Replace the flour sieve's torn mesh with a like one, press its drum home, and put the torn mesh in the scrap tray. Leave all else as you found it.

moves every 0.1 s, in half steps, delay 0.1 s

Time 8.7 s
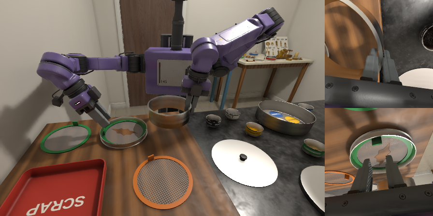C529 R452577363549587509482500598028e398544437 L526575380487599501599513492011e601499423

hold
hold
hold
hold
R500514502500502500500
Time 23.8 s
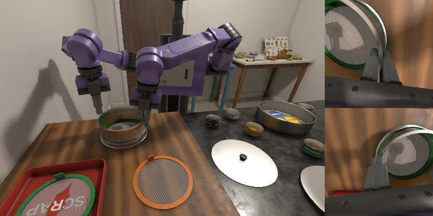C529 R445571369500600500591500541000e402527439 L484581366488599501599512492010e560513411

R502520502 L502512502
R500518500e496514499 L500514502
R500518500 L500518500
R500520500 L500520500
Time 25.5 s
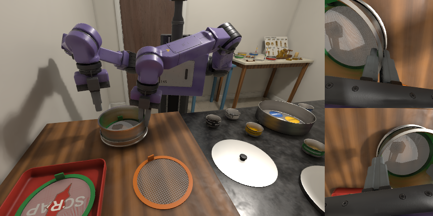C529 R445567369500600500591500541000e403525439 L484580366488599501599512492010e560512412

R498496502 L500504500
R496492501 L500510500e505506493
R492484501 L500514500e505508491
R490478501 L500512500
R488472502e499498504 L502508502
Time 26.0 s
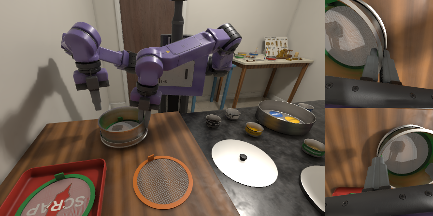C529 R445566369500600500591500541000e402525440 L484582366488599501599512492010e560513411

R486470502500500500540
R486470502500500500540
R484472502500500500540 L500500500500500500521
R486472502500500500540
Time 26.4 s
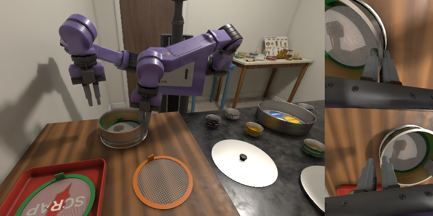C529 R442561369500600500591500541030e402524440 L484583366487599501599513492010e561514410

R486472502500500500540
R488476502500500500524 L502492500
R490480501 L504476499
R494486499 L510444499
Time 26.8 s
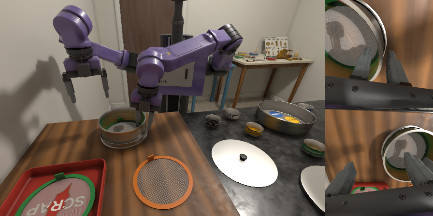C529 R440556369500600500591500541093e403522441 L484583366487599501599513492031e561513410

L516414500
L524392499
L532386500500500500540
L542400498500500500540e530470514
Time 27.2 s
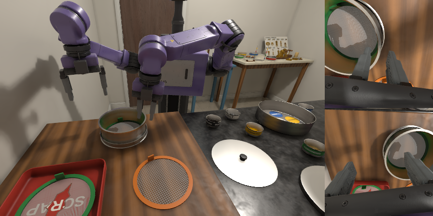C529 R439555369500600500591500541093e403521442 L487570365487599501599513493031e562509413

L546422498502500500540
L540452497502500498522
L528476498
hold
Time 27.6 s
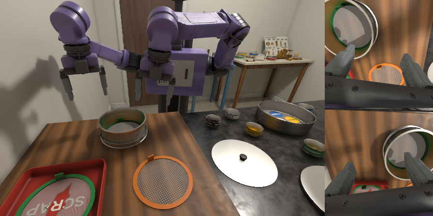C529 R439555369500600500591500541093e403521442 L494556365487599501599513493093e568505415

hold
hold
hold
hold
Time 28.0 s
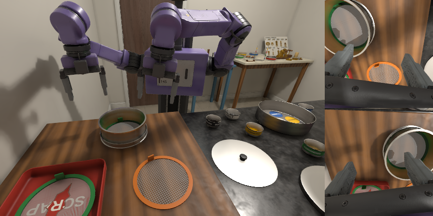C529 R439555369500600500591500541093e403521442 L495555365488599501599512493094e568504416

hold
hold
hold
L502500500
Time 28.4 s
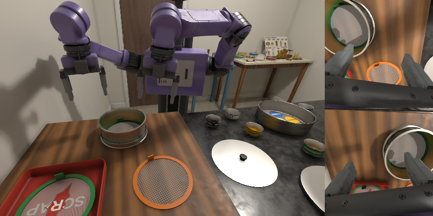C529 R439555369500600500591500541093e403521442 L495555365488599501599512493094e568504416

hold
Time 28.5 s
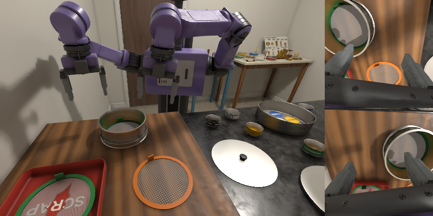C529 R439555369500600500591500541093e403521442 L495555365488599501599512493094e568504416

hold
L500500500
done
